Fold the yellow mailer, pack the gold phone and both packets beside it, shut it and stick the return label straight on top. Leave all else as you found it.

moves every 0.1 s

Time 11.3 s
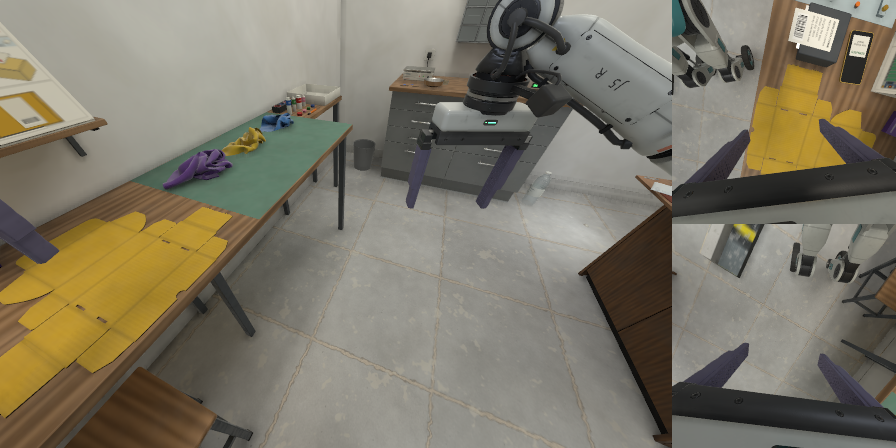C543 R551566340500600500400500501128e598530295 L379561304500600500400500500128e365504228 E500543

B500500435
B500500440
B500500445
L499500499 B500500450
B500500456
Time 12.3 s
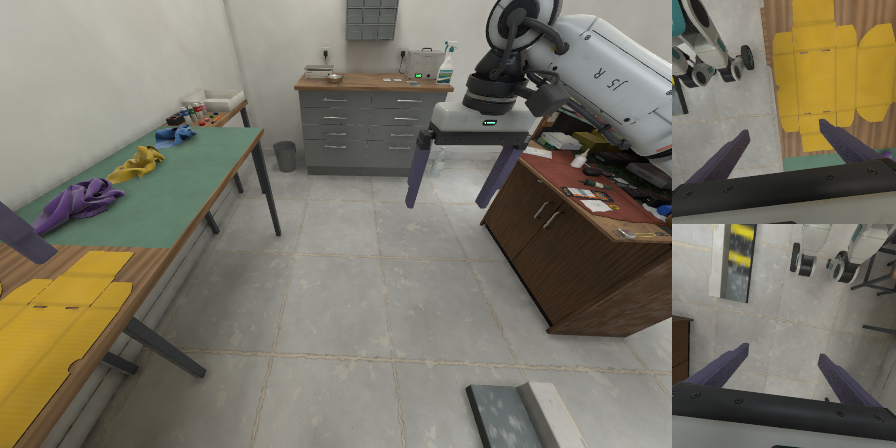C543 R551566340500600500400500501128e599530293 L378561304500600500400500500128e365505230 E500543

B501500497
B506500500
B516500500
B528500500
B538500500
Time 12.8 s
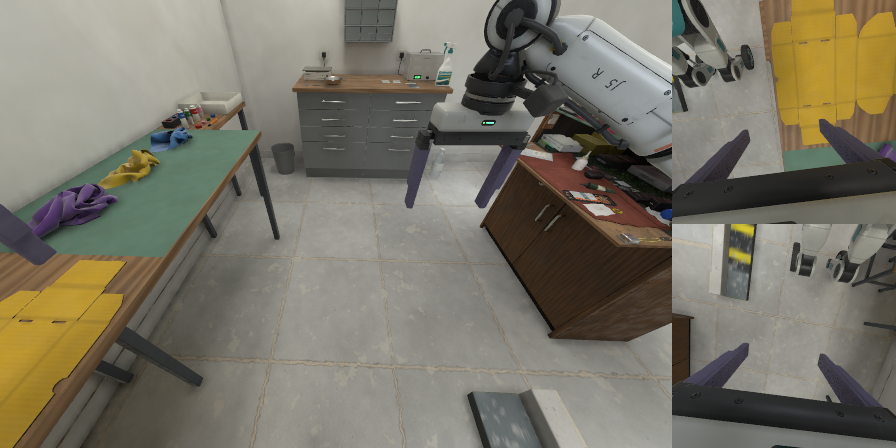C543 R550566340500600500400500501128e599530290 L378560304500600500400500500128e365505229 E500543

B547500500
B554500500
B559500501
B563500501
B565500500
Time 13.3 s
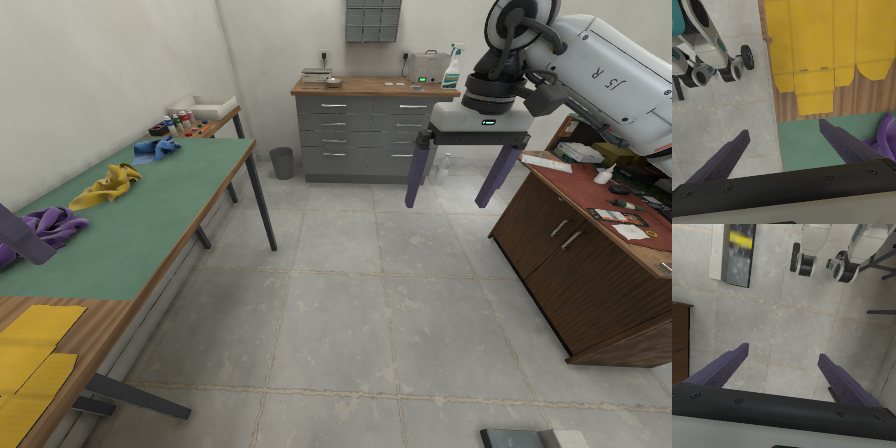C543 R550566340500600500400500501128e599530289 L378561304500600500400500500128e365505227 E500543

B564500500
B562500501
B559500501
B553500500
B546500500
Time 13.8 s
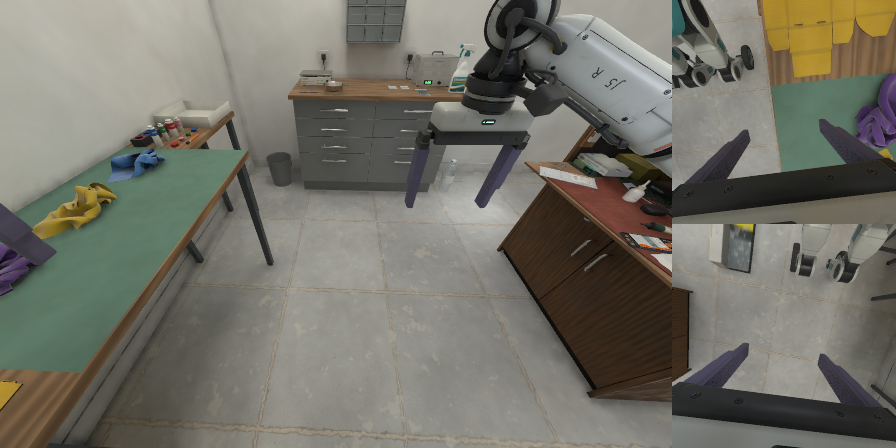C543 R550566340500600500400500501128e599530289 L378561304500600500400500500128e365505228 E500543

B537500500
B528500500
B517500500
B507500501
B501500504
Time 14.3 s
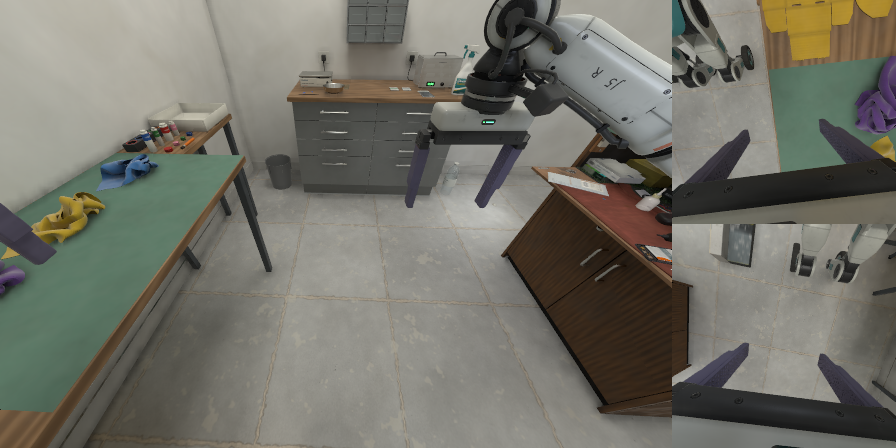C543 R550566340500600500400500501128e599530292 L378561304500600500400500500128e365505231 E500543

B499500510
B500500517
B501500523
R499500500 B501500530
B501500537
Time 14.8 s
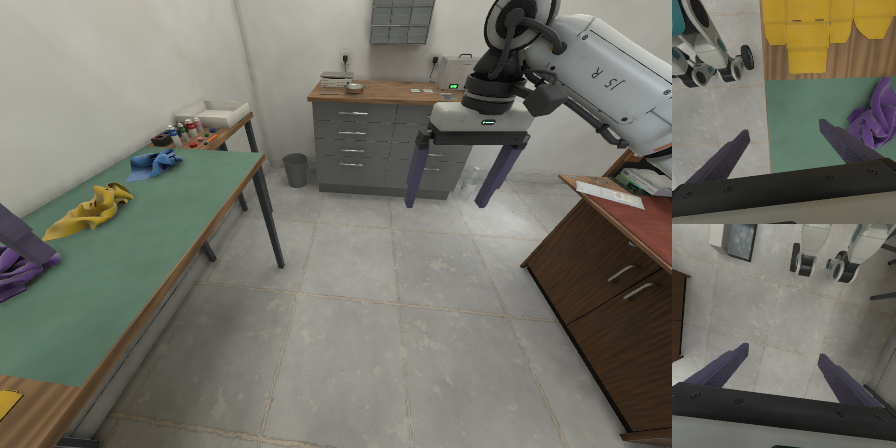C543 R550566340500600500400500501128e600530291 L378561304500600500400500500128e365505232 E500543

L499500499 B501500543
B500500548
B500500554
R499500500 L500500499 B501500559
B501500563
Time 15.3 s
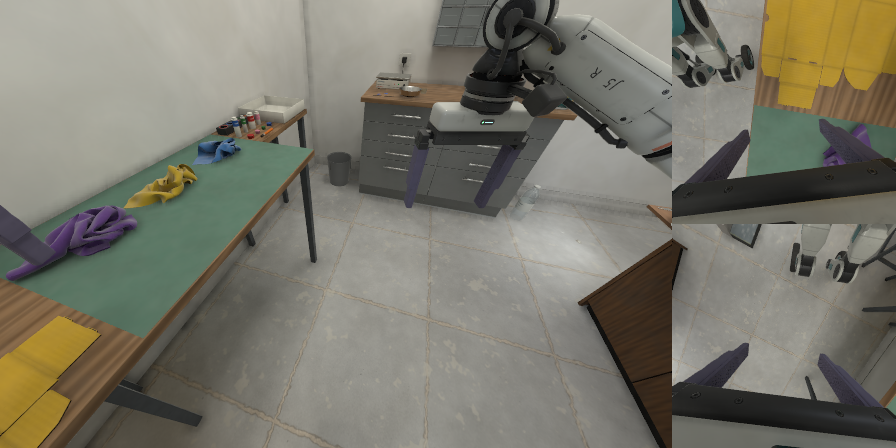C543 R550566340500600500400500501128e601530290 L378561303500600500400500500128e365505233 E500543

B501500567
B501500572
L499500499 B501500575
B500500577
B500500579
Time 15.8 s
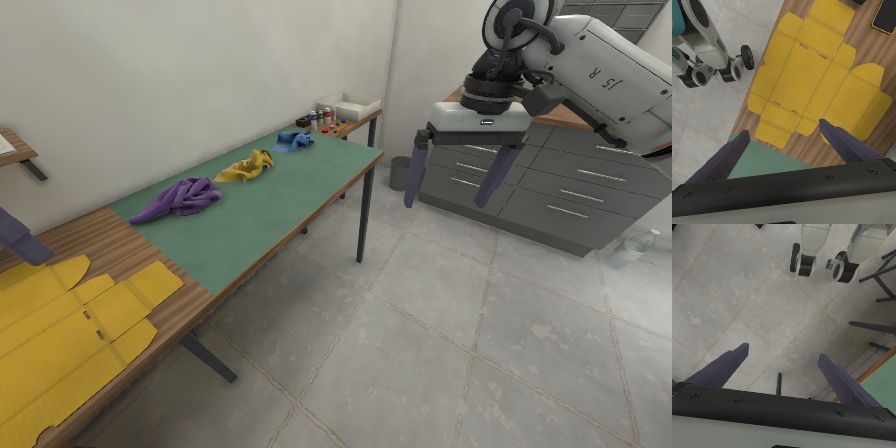C543 R550566340500600500400500501128e601530289 L378561303500600500400500500128e365506234 E500543

R500499500 B501500581
B501500582
B501500583
B501500582
B501500581
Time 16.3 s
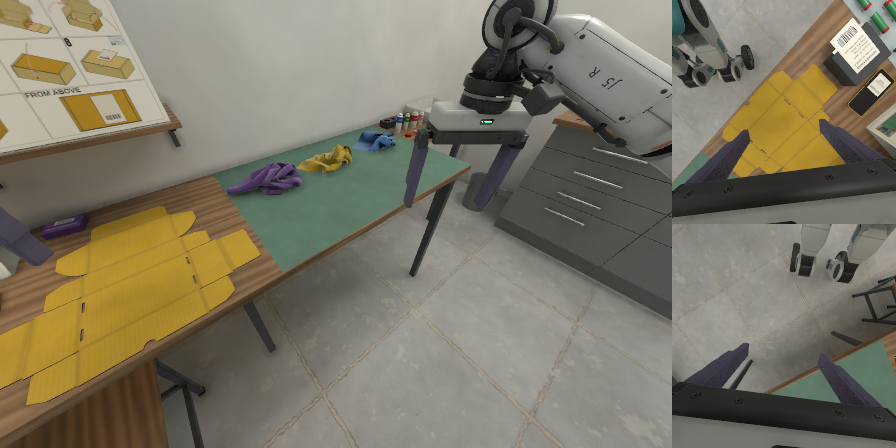C543 R550566341500600500400500501128e601530289 L378561303500600500400500500128e365506234 E500543

B501500580
B501500578
B501501575
B501501572
B500500569
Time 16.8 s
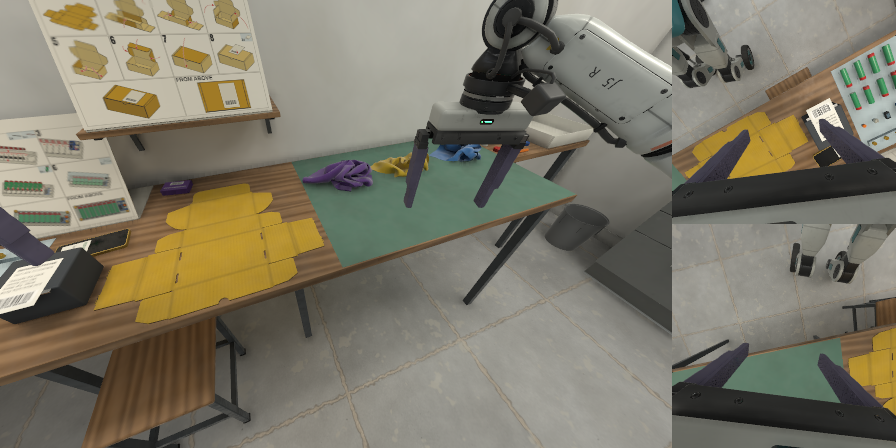C543 R550566340500600500400500501128e601530290 L378561303500600500400500500128e365506234 E500543

B500500565
L501499500 B501500560
B501500555
B500500550
R501500499 B500500544
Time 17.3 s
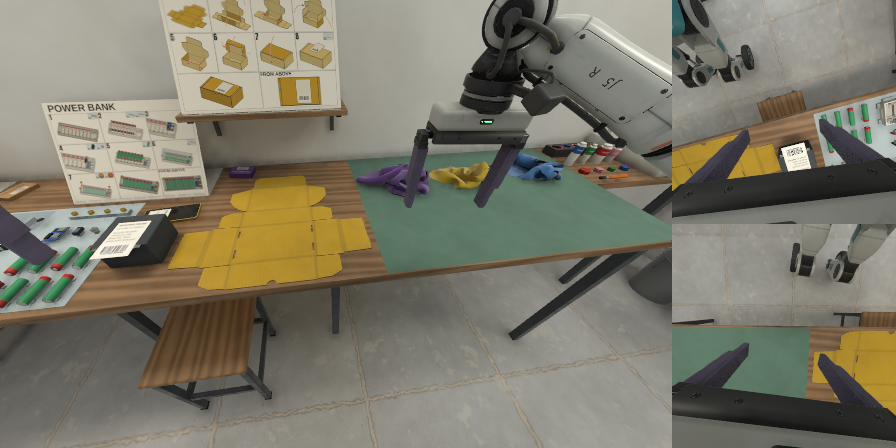C543 R550566340500600500400500501128e600530291 L378561303500600500400500500128e365506232 E500543

B500500538
B501500532
L501500501 B501500525
B500500518
R501500500 B500500512
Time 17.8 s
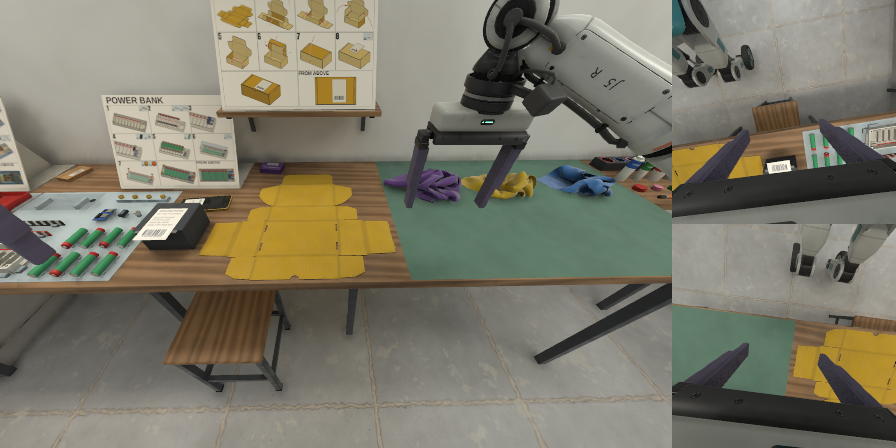C543 R550566340500600500400500501128e599530292 L378561304500600500400500500128e365505231 E500543

hold
hold
hold
L500500500
hold
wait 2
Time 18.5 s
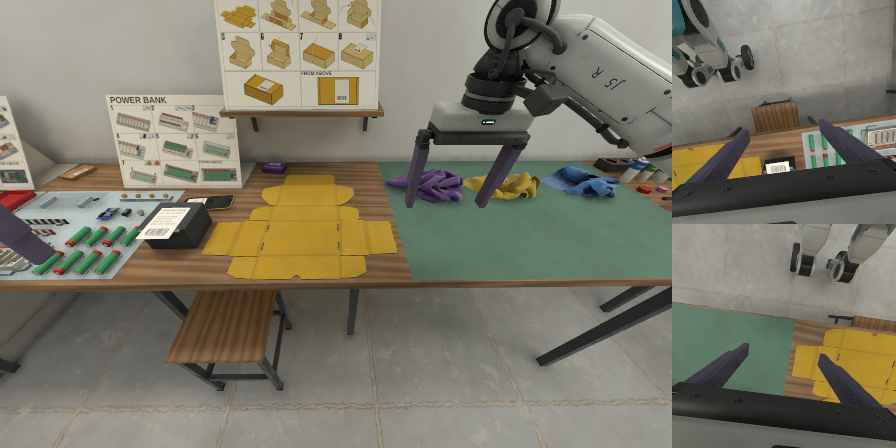C543 R550566340500600500400500501128e599530292 L378561304500600500400500500128e365505231 E500543

L501500501501500500500
L502501504502500499500
L503502507504500498500
L505502510506500497500e498505496
L507502513508500496500e498505495
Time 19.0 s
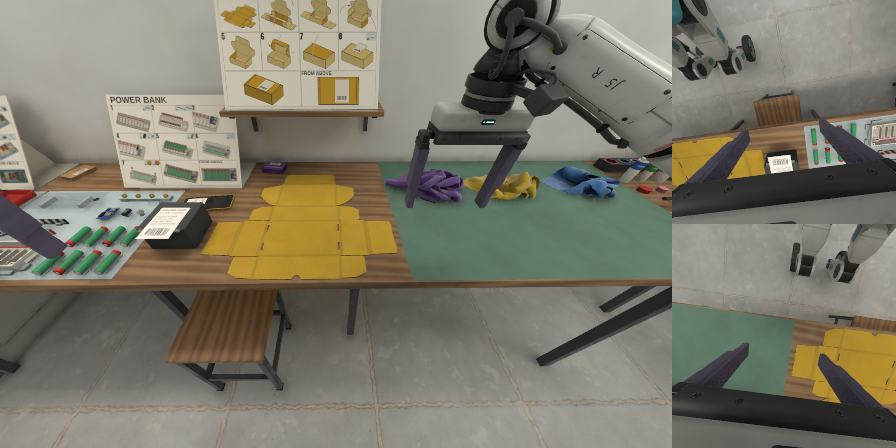C543 R550566340500600500400500501128e599530292 L380561307503600508400503501128e364507230 E500543

L509502517510500496500e497508496
L511502520511500495500e496511496
L514500523513500493500e496512496
L518497526514500492500e495514495
L521493529516500492500e495516497
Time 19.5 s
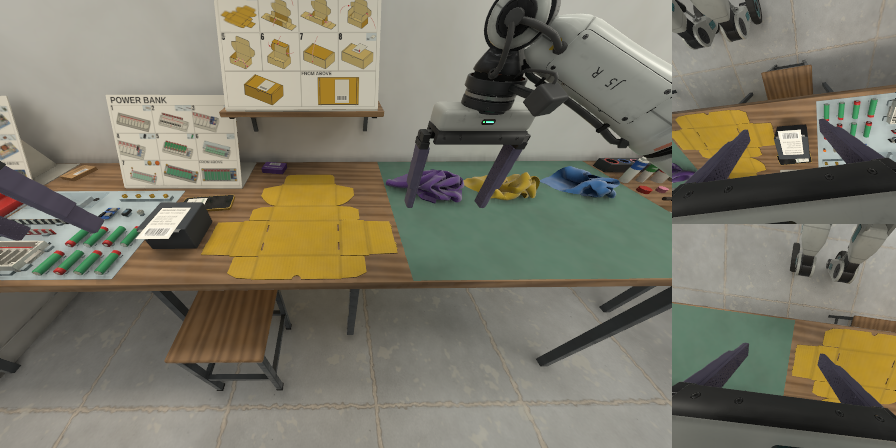C543 R550566340500600500400500501128e599530292 L388561320515594531401515503128e362513227 E500543

L524490531518501491500e495518497
L529486532519502489500e495520498
L533479534521502488500e495522500
L537473534522502487500e496521502
L539468533522503486500e497520506
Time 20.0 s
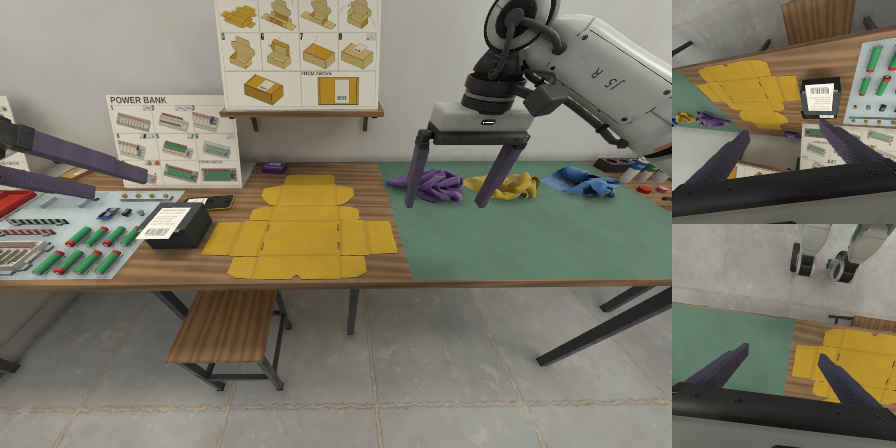C543 R550566340500600500400500501128e599530292 L406550338535570562407533515128e360523227 E500543

L534470535522501487500e497522509
L522482538520496489500e497522512
L513494538517494492500
L510499536516494494500
L514500531516496494500
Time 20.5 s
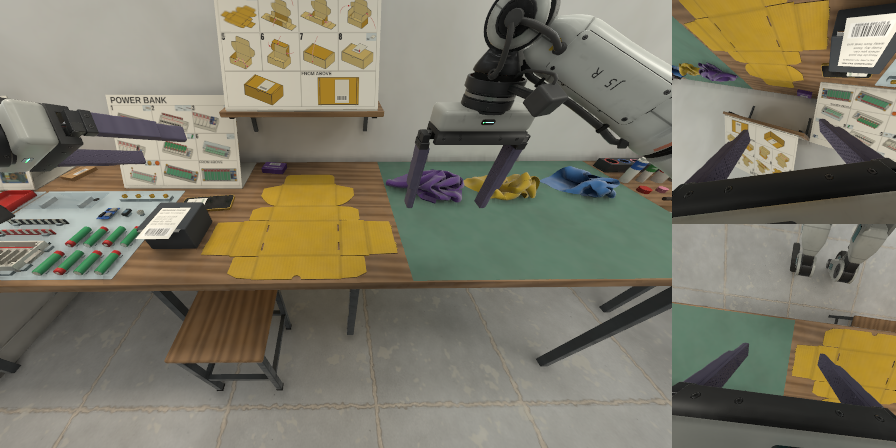C543 R550566340500600500400500501128e599530292 L417543357540539583412542523128e359536235 E500543

L521497525517499493500e502519513
L528494519517502493500e503518514
L529487512519505496500e503516511
L520478504524506504500e501506503
L509470494529505514500e498495492
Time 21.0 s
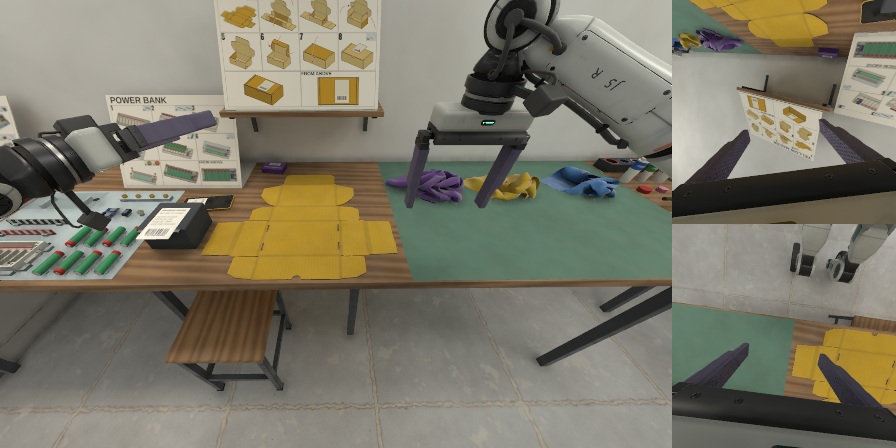C543 R550566340500600500400500501128e599530292 L429535364547503588416530544128e360545241 E500543

L507466484532506522500e497487488
L514471476532509527500e497483488
L525478471530513527500e498487491
L533483467527515524500
L540492463524517522500
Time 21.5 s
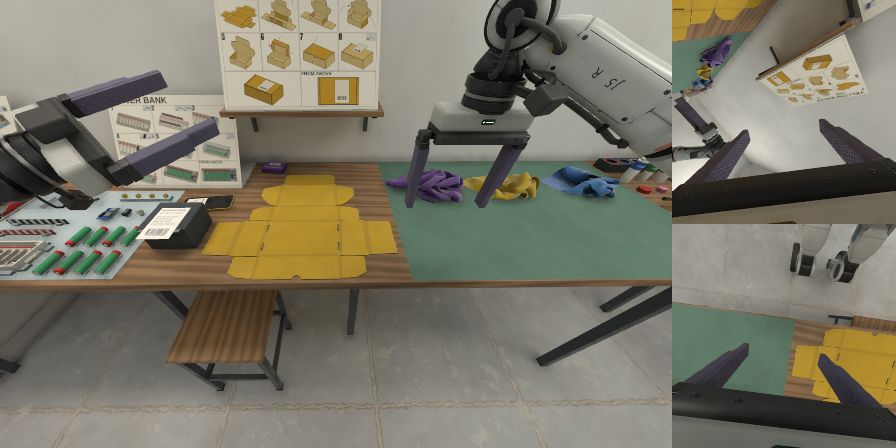C543 R550566340500600500400500501128e599530292 L442522348570484570430461560128e359538235 E500543

L543499460522518521500
L545508457521520520500
L544516454519521520500
L541524454517521521500
L536531456516520522500
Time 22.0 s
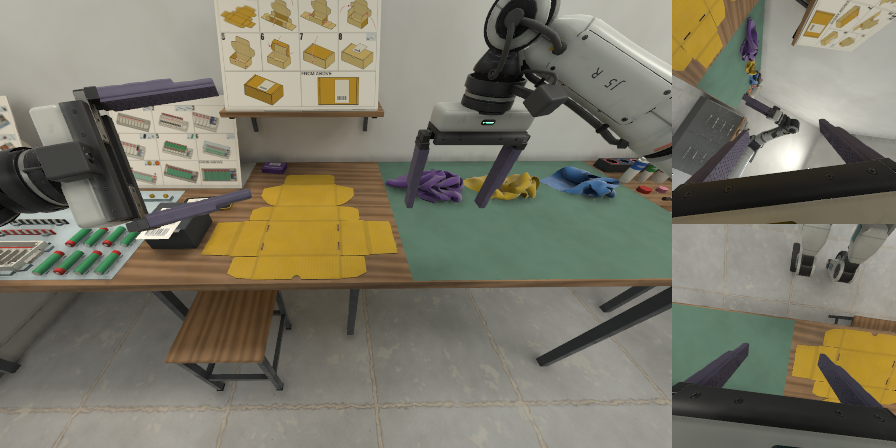C543 R550566340500600500400500501128e599530292 L466530324594497533478420555128e360542239 E500543

L529538460515519524500
L521543465514518525500e503504515
L512547471513516525500e503501514
L505549477513514526500e503502513
L498548484512512527500e503500514
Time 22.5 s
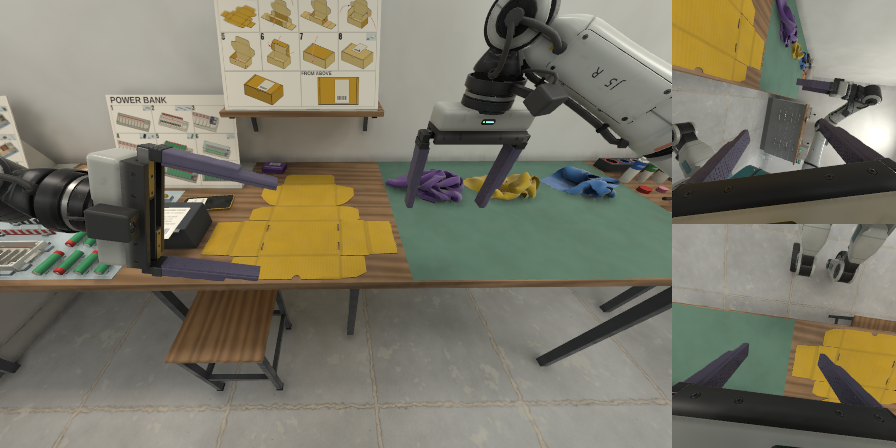C543 R550566340500600500400500501128e599530292 L474556307592538508534411530128e361544246 E500543

L491546492512510526500e503500513
L486543498512508526500e504501514
L481539504512505526500e505499514
L478533510511503525500e503498512
L475527514511502523500e504497512
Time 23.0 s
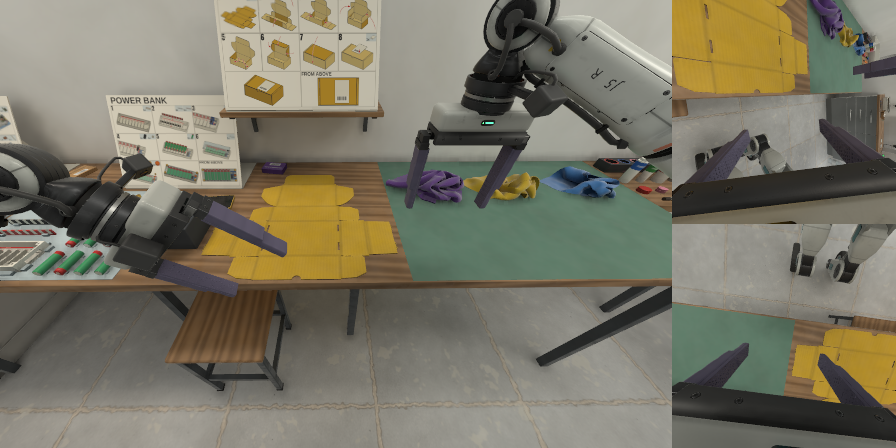C543 R550566340500600500400500501128e599530292 L464577309565575512575434506128e364544254 E500543

L474522517511501522500e504497512
L473517518511500521500e504497511
L474510520511499519500e504496510
L475506520511498517500e503497508
L476503520510498516500e504495509
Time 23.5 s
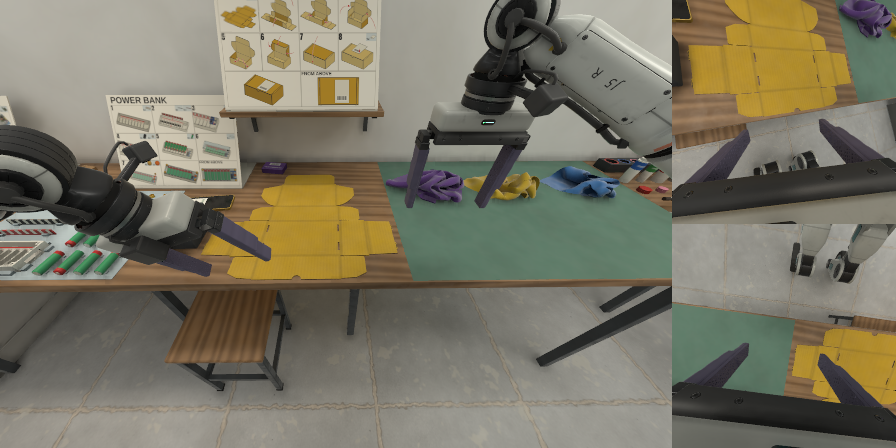C543 R550566340500600500400500501128e599529292 L450584320534589530594465497128e365541259 E500543

L478499519509497515500
L480496517509497513500
L482495515508497511500
L484494514507497509500
L487495512506497507500
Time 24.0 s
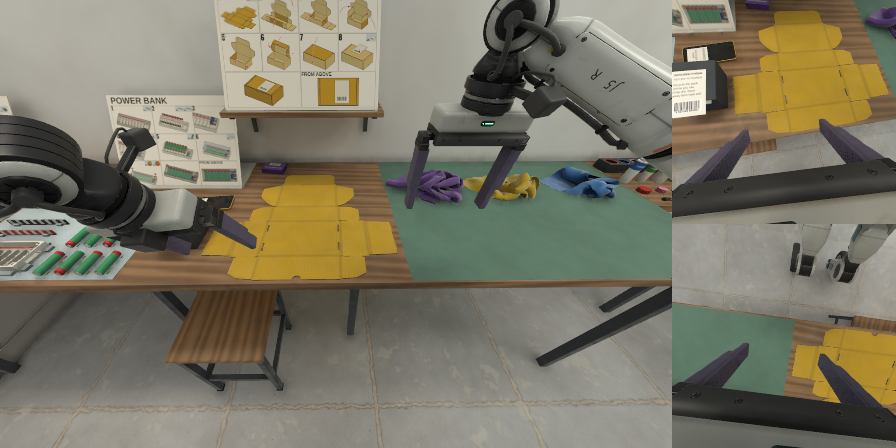C543 R550567340500600500400500501128e599530292 L439582328513589545599487498128e367541263 E500543

L490495509505498506500
L493495507504499505500
L495496505503499503500
L497498503
hold
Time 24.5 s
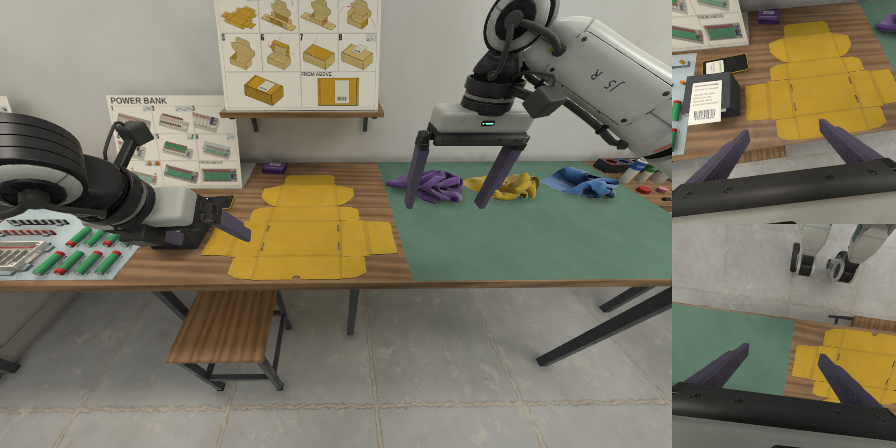C543 R550567340500600500400500501128e599530292 L436580332507586550600493500128e368540264 E500543

hold
hold
R492501497500514500460e501491498 L500503500500500501460
R484503494500527500460e499481498 L500505501500500501460e500498500
R482503494500532500460e498476497 L500505502500500500460
R482503494500532500500e497477497 L500504502
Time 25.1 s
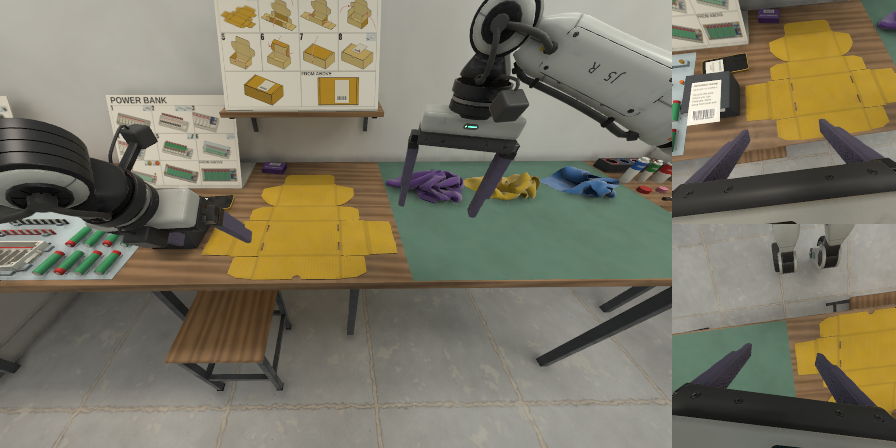C543 R545567339501600500406500533107e599523292 L436581332506586550600493500127e368539264 E500543

R482503493500532501460e495485500 L500505501500500500460
R482503493500532501467e494493502 L500506501500500500460
R482503494500532501500 L500506502500500500469
R482503494500532500500 L500505502
R482504494500532500500 L500505502
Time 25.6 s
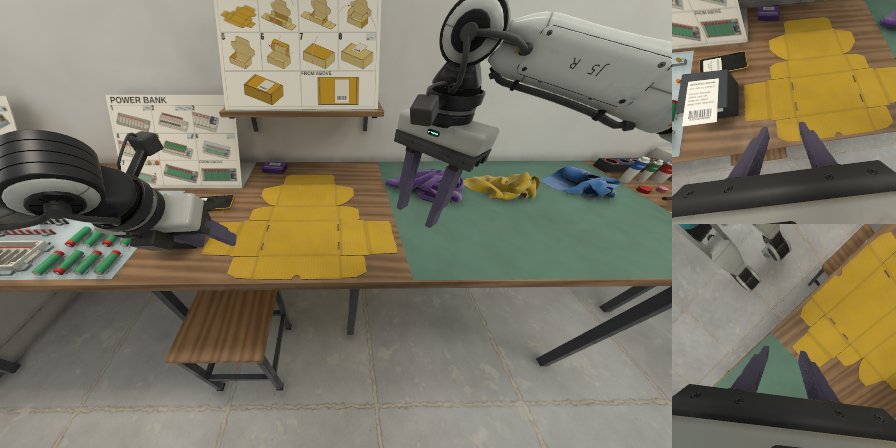C543 R535569335500600500442500582055e595518293 L436584333506587550600493500055e368540264 E500543

R482504494500532501500 L500505502
R482505494500532501500 L500505502
R483506495500532501500 L500505501
R483506496502532503500 L500505501
R483507496504531506500 L500505502
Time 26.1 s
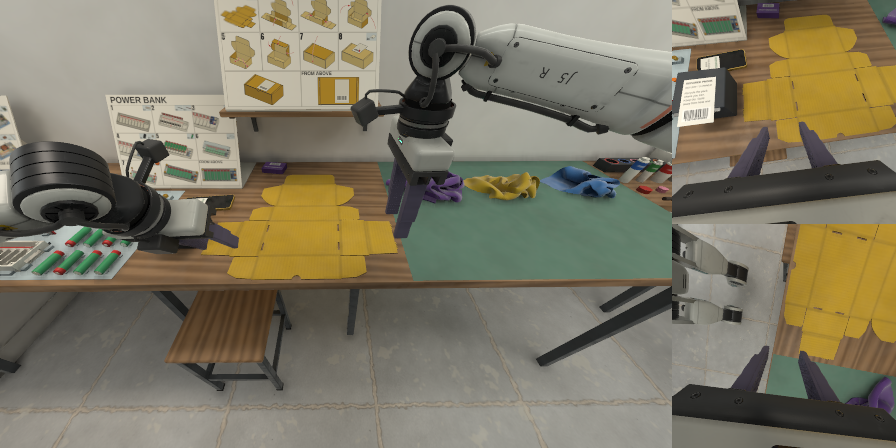C543 R525572332499600502500498600055e591517295 L437587334506587550600493500055e368542264 E500543

R483509497505530508500 L500505502
R484511498506530509500 L500505501
R486513500507530509500 L500506502
R488515502507530509500 L500505502
R490516503507530510500 L500505502
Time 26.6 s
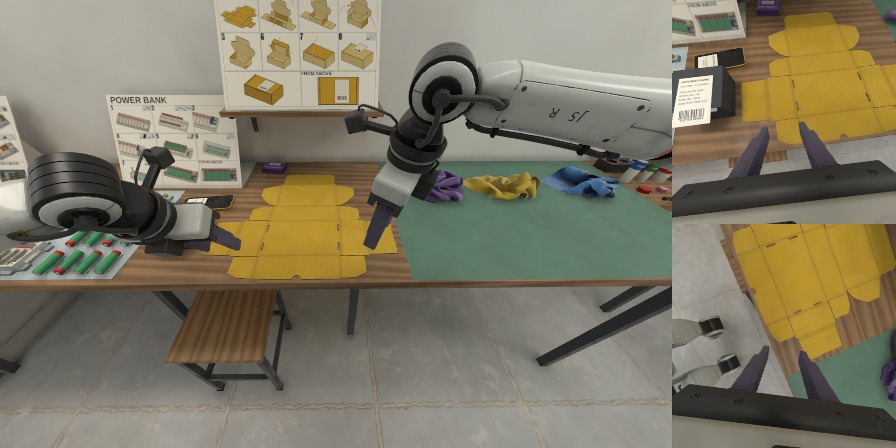C543 R517579332488598518556492583055e595520293 L436590335506587550600493500055e368543264 E500543

R491516504507530510500 L500505501
R492517505506530510500 L500505501
R493517505506530509500 L500505502501499500500
R494517505507530509500 L500505502
R494518505507530509500 L500505501500500500500
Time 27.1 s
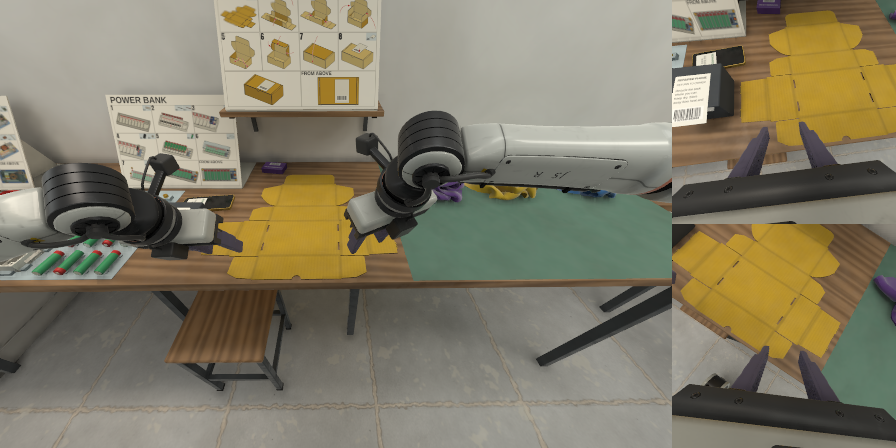C543 R513588334487592538593497538055e595524294 L436592336506586550600493501055e368544264 E500543

R494517506507530509500 L500505502
R495516506507528509500 L500505502
R496509503504517506500 L500504501
R499503501501506502500
hold
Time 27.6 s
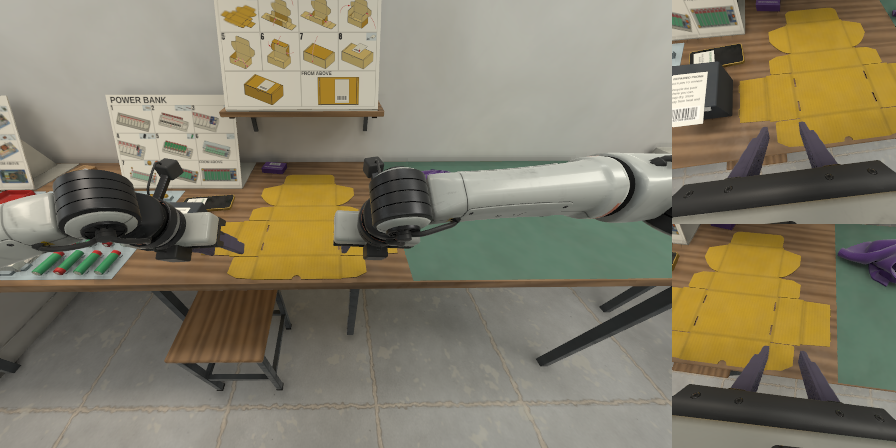C543 R510594337494586550600507500055e589529298 L436595336506586550600493500055e368545264 E500543

hold
R500512504 L500511505
R501524508500501500500 L501523510500501500500
R501528509 L501528512
R501526508 L500526511
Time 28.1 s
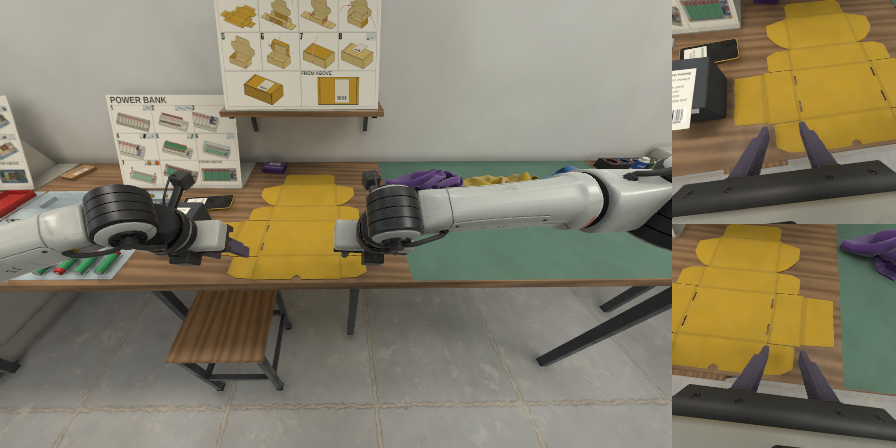C543 R511603339494587550600507499055e589534298 L437603340506586550600493500055e369548265 E500543

R500521505e497507502 L500521506
R500515502e497505501 L500515502e501504500
R500508500 L500508500e499500499
L500502500
hold
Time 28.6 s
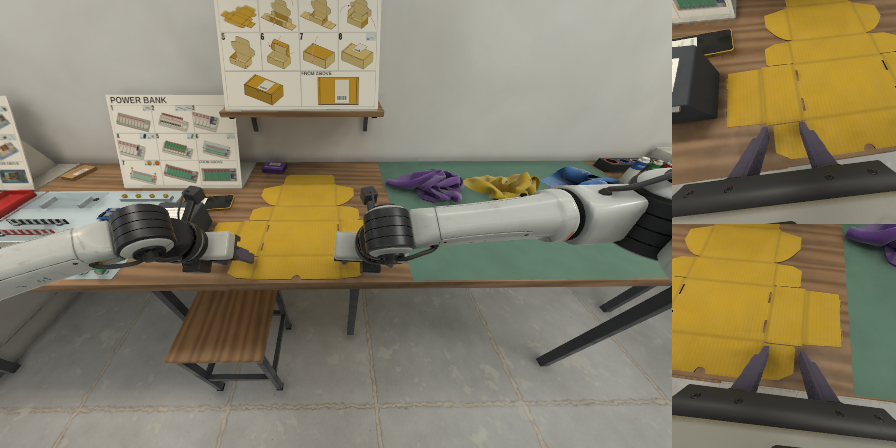C543 R511610341494586550600507499055e588537299 L437610342506586550600493500055e370550266 E500543

hold
R500502500 L500502500
R500504500 L500504500
L500504500
hold
hold
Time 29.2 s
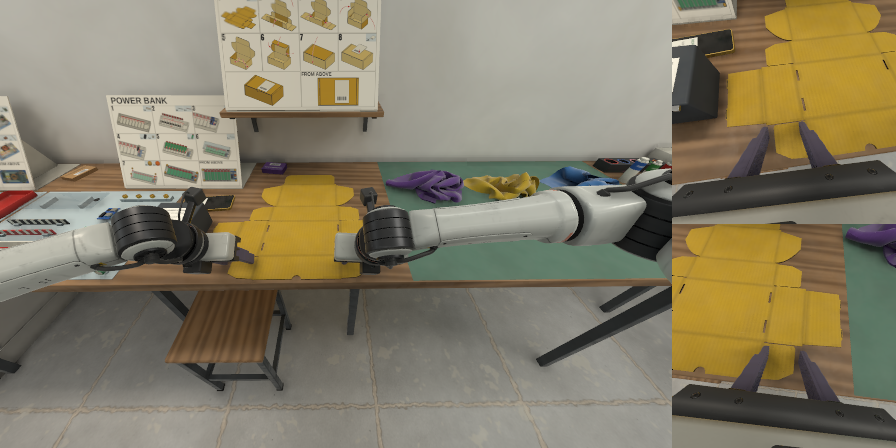C543 R511610341494586550600507499055e588538299 L437610342506586551600494500055e370550266 E500543

R497504501 L504504498
R495504501499499500500 L508504497499499500500
R492504501 L512504497
R490503501 L512503498
R491502501 L509502499
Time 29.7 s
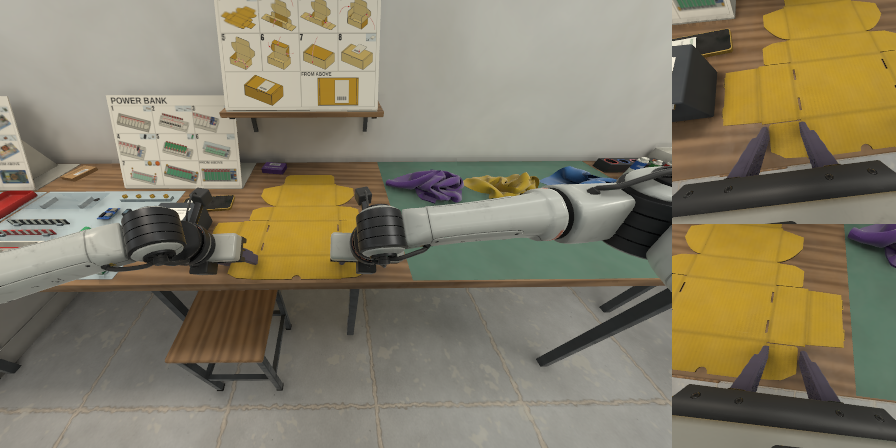C543 R509610341496587550600505500056e585538300 L439610341504586551600495501056e372551269 E500543

R494501501 L506501499
R494497501 L506497499
R494493501 L507493499
R493488500 L508488499
R492485499 L509486499
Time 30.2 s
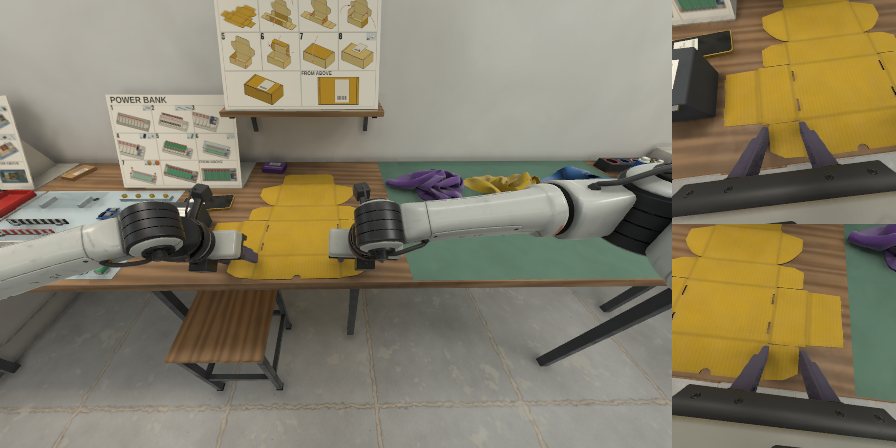C543 R509608341496587550600505499056e585536300 L440608341503587550600495501057e372550269 E500543

R490485499500499503500 L510486500500501497500
R489486499500499504500 L512487500500501495500
R489488499500499506500 L513488500501501494500
R491492499500499506500 L511491500500501495500
R502502499500499502500 L499502500500501498500
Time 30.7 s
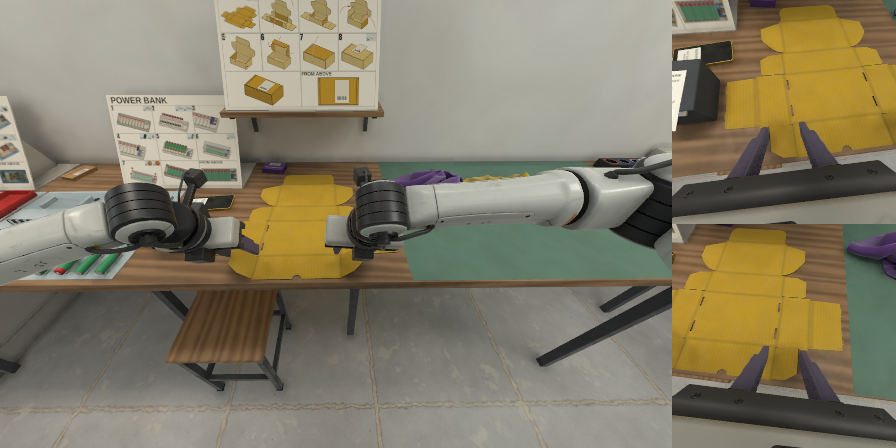C543 R506600341492586550600510499056e586534300 L442600341507586551600491502056e372549270 E500543

R513513499500499498500 L487513499500501501500
R512520500500500498500e506506498 L488521499500501502500
R505522500500500499500e501507500 L495522500e498503496
R501515501 L500515500
hold
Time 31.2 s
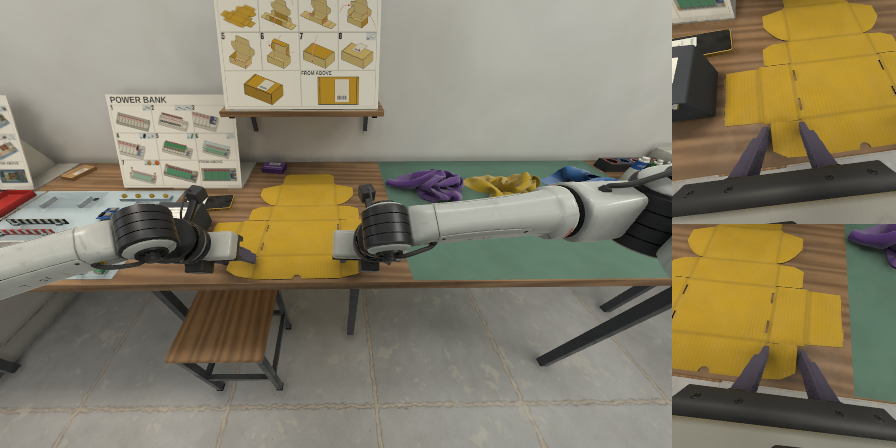C543 R510609341494586550600507500055e587537299 L438609341505586550600493500055e371550267 E500543

hold
L500500500
R500501500
R499503500 L500503500
R498505500 L502505500
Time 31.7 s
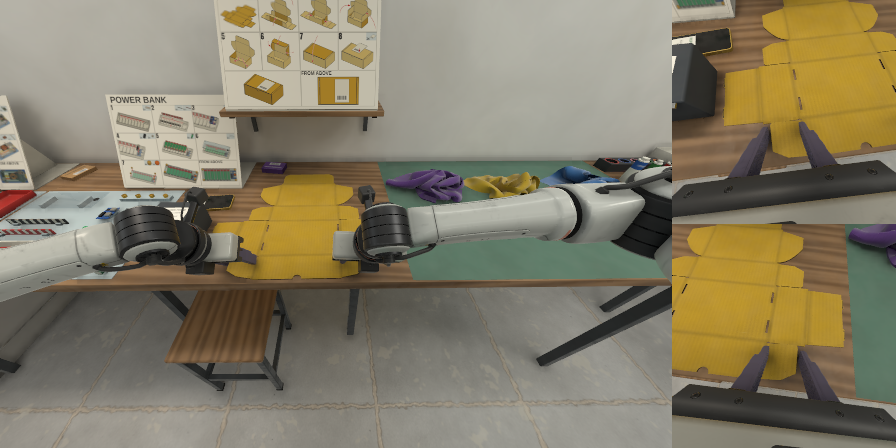C543 R510610341494586550600507500055e587537299 L439610341506586551600493500055e371550267 E500543

R496502500 L504502500
R495499500 L506499500
R494491500 L507491501
R492482500500500502500 L509482501500500498500
R487478499500500505500 L513479500500501495500
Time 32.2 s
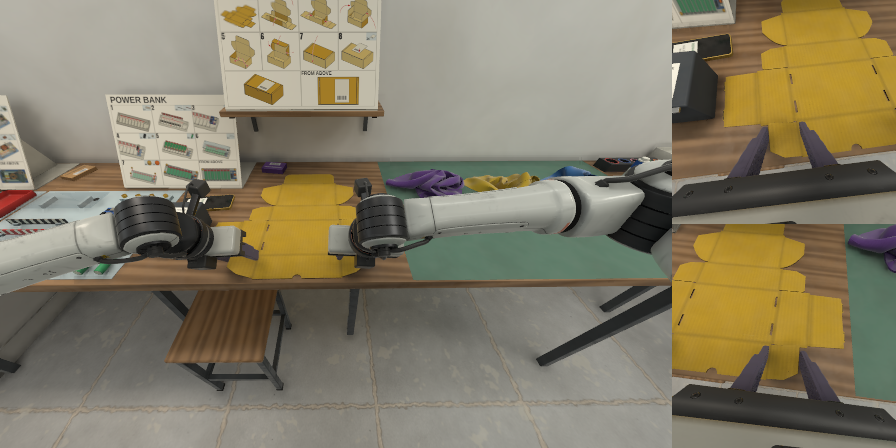C543 R507605341493586550600508500056e586536300 L441605341506586550600492501056e372550269 E500543

R484480499500499508500 L516480499500501492500
R480483500500499509500 L520483500500501491500
R478486500500500509500 L522487500500500491500
R475490500500500510500 L524490500500500490500
R475494500500500510500e496504502 L525494500500500490500
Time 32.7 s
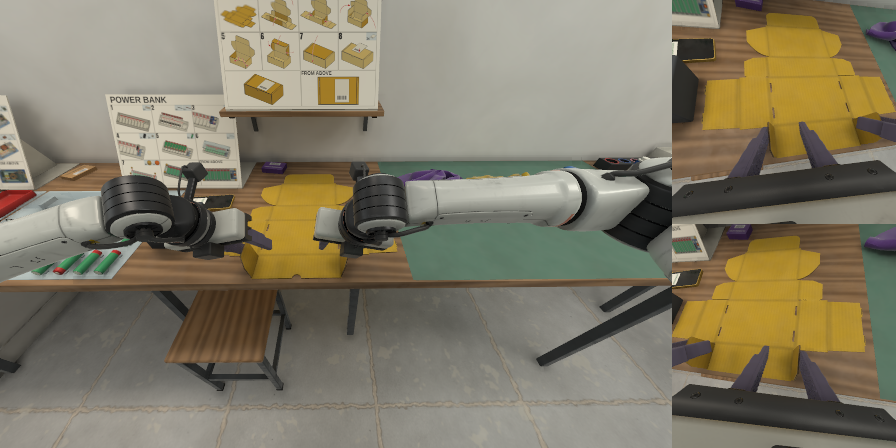C543 R496597341479584550597524500055e585535300 L452597341520584550597476501056e373549271 E500543

R476499500500500510500e497506501 L524500500500500490500e502503502
R478504500500500510500 L523504501500500489500e500506499
R480510500500500508500 L520510500500501492500
R482515500500500505500 L518515500500501496500
R487519500 L513519500500500498500
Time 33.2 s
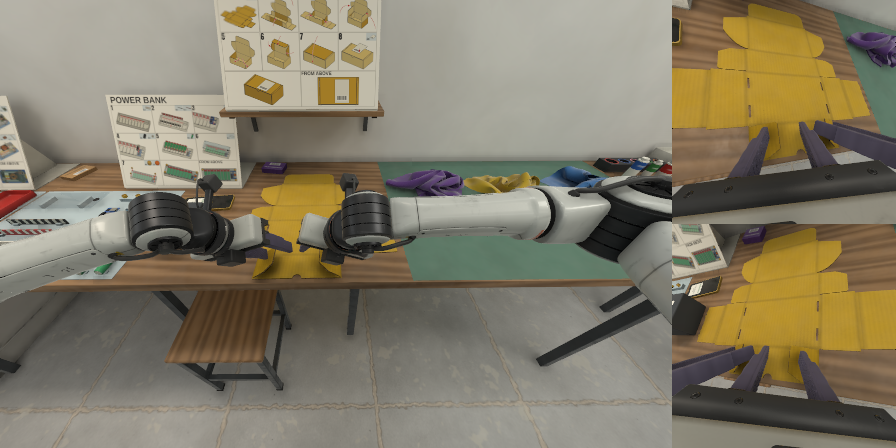C543 R485602341468581550593537500055e582541301 L464602341531581550593463500055e375553273 E500543

R492520500 L509519500
R496512500 L504512500
R499502500 L501502500
R504491499 L496491500
R510480499e511484498 L490480500
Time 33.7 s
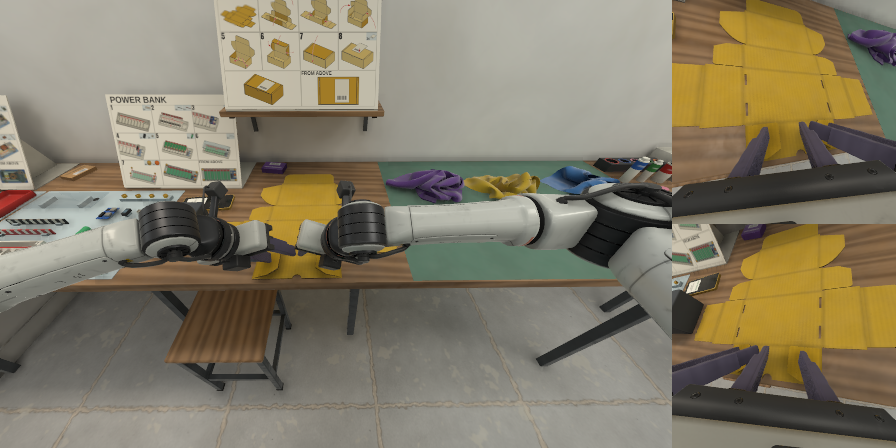C543 R485603341468581550593537500055e580543301 L464603341532580550593463500055e376555273 E500543

R517477501500500497500e511481498 L482478500500500503500
R522483501500499493500e509483498 L478483499500500507500e494485496
R527489501500500489500e506483498 L473489500500500511500e495484497
R530490501500500487500e504481498 L471490501500500513500
R526481504500500490500 L474480504499500510500
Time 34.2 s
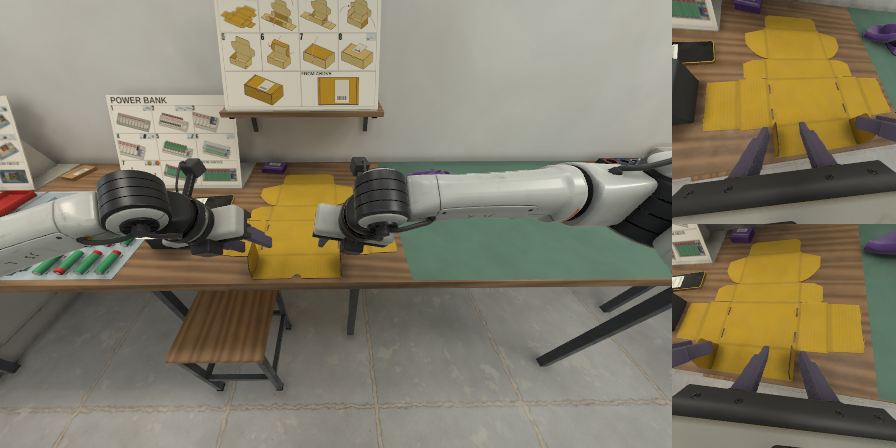C543 R498594341481585550598521500055e585534300 L450594341518585550598479500055e373548271 E500543

R520469510500500495500 L480469510500500505500
R518479523500500497500 L482479523500500503500
R518496536500501497500 L481496536500500503500
R517509542500501497500 L483508543500500503500
R515513543500500497500 L484513542500499503500
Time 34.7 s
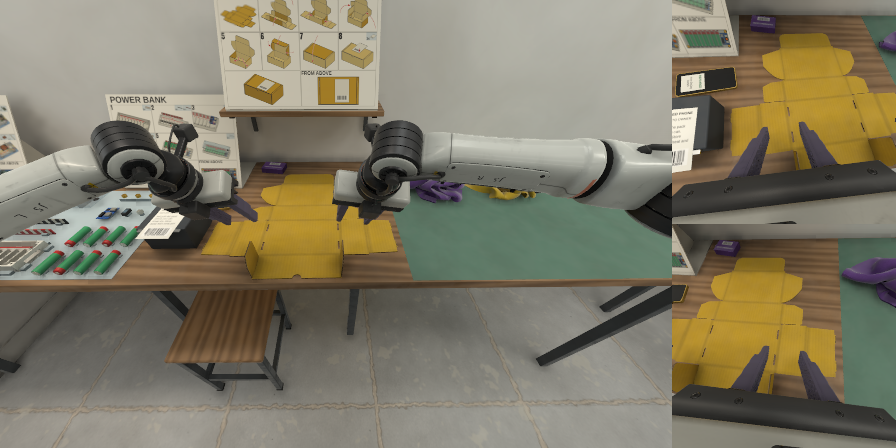C543 R508589358487586550599515500055e588530298 L440589358513586550599485500055e375545275 E500543

R513515542500500497500 L486516541500499503500
R511518542501500497500e488506505 L488518542501500504500
R507521541501500497500 L492521542501500504500
R502523540501500497500 L497524541501500503500
R497526539501500497500 L502527539501500503500e525506521
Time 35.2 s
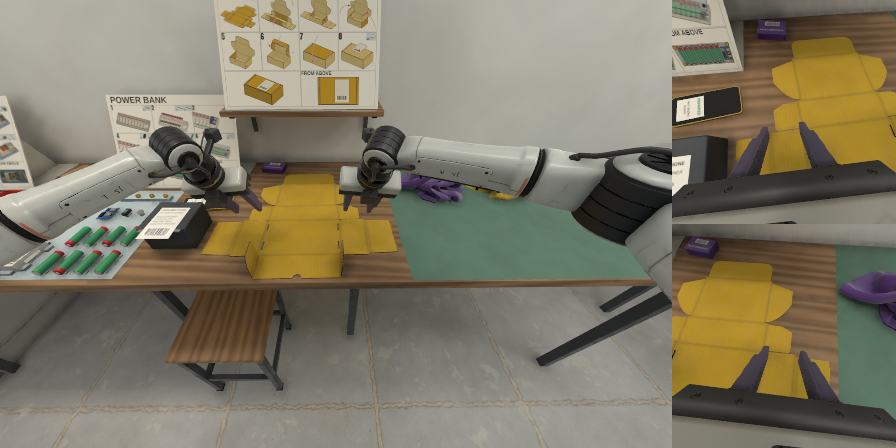C543 R512600380492587549600509500055e579535302 L436600380508587549600491500055e385548285 E500543

R494525536501500497500 L505526535501500503500
R495516521 L504515522
R498505506 L502506507
hold
hold
